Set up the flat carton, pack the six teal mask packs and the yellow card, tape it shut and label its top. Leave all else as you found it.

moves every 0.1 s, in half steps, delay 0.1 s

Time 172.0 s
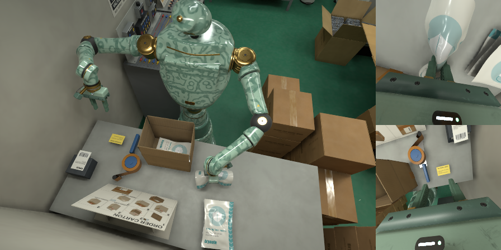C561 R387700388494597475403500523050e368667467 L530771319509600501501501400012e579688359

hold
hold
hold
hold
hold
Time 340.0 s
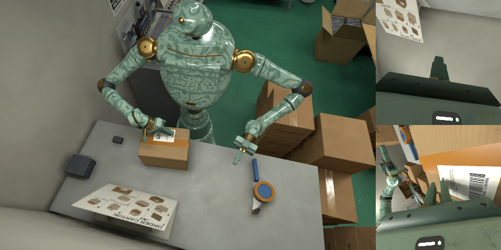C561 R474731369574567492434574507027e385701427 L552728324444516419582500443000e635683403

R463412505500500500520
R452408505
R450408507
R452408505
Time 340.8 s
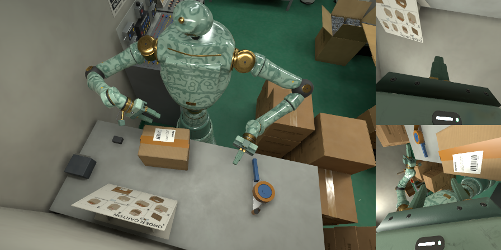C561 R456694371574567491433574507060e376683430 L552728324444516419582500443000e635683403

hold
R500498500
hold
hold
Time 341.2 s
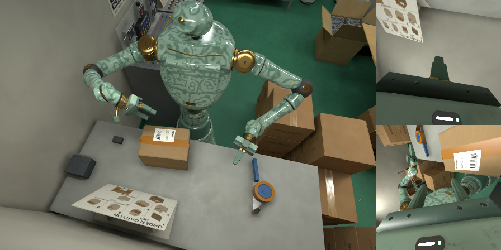C561 R454689371574567492433574507060e375680431 L552728324444516419582500443000e635683403

hold
hold
R499500501
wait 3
L500500500500500500540
L500500500500500500540
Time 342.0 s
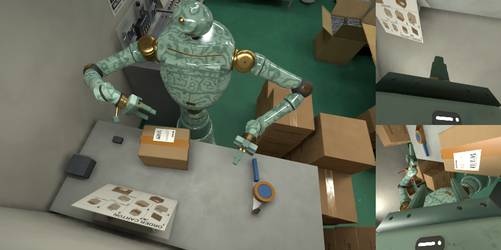C561 R454689371574567492433574507060e375680431 L552728324444516419582500443000e635683403

L500500500500500500540
L500498503500500500530
hold
L500500500
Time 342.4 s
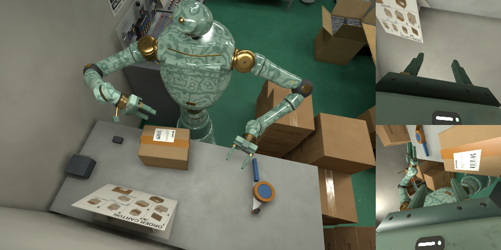C561 R454690371574567492433574507060e375680431 L552728324444516419582500443070e635683403

hold
hold
hold
hold
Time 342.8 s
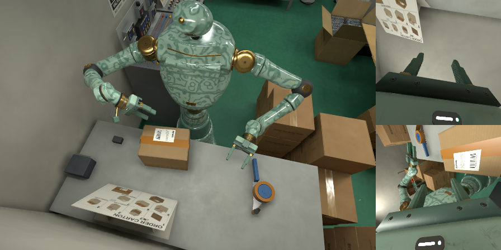C561 R454690371574567492433574507060e375680431 L552728324444517419582500443070e635683403

hold
hold
hold
hold
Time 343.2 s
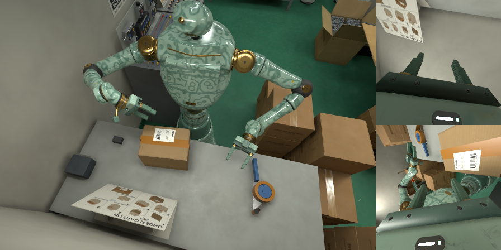C561 R454689371574567492433574507060e375680431 L552728324444517419582500443070e635683403

hold
hold
hold
hold
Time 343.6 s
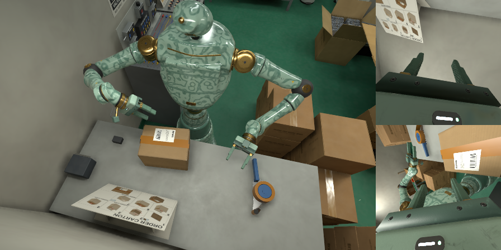C561 R454689371574567492433574507060e375680431 L552728324444517419582500443070e635683403

done
